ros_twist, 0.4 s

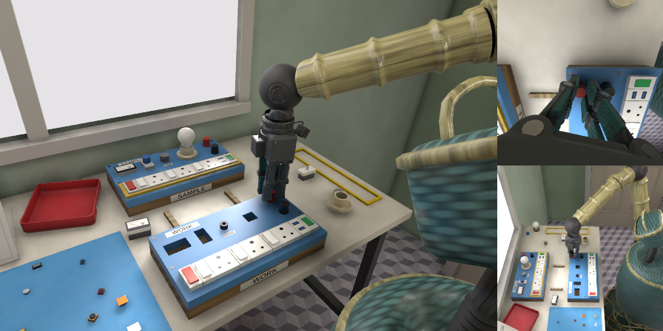R 480 63 76, -1 0 -100, -100 2 1, 16. Camera -81 334 509, 80 -30 -52, -32 -94 5

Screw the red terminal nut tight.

twist: {linear: {x: 0.000, y: 0.000, z: 0.000}, angular: {x: 0.01, y: 0.00, z: 0.00}}
gripper: {position: 0.027}
